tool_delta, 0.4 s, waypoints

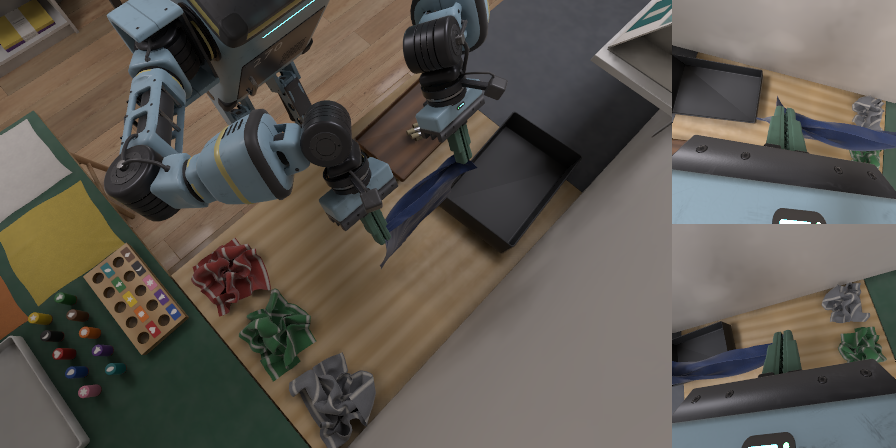R 75 629 199, 43 79 -45, -75 3 -66, 2. L 231 633 353, 42 80 -44, -72 -1 -70, 3. Base. Camera 1004, 0 94 33, 100 0 0

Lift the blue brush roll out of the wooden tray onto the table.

R500500500500500500498 L500500500500500500501
